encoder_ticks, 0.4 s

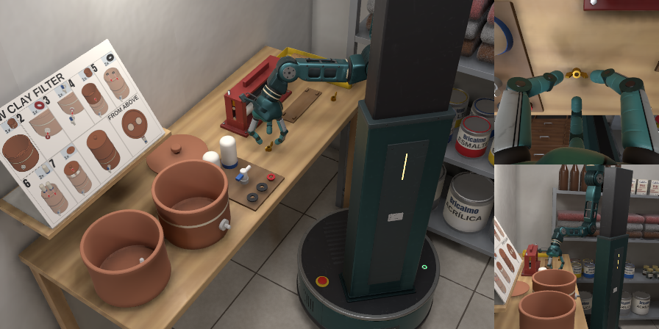R joints -85 -3 99 17 -60 153, 83 349 836, 0 0 -100, 31 -95 0, 47, tips 0 -31 152, 28 16 153, -27 16 152. Torso joints 780. Base. Camera -1302 530 2021, 73 -6 -68, -13 -99 -6
1080,2017,3176,2238,1368,3794,47,0,-31,152,28,16,153,-27,16,152,780,0,0,2048

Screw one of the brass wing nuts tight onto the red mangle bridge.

1080,2022,3074,2257,1462,3761,32,0,-22,151,18,10,150,-18,10,150,780,0,0,2048
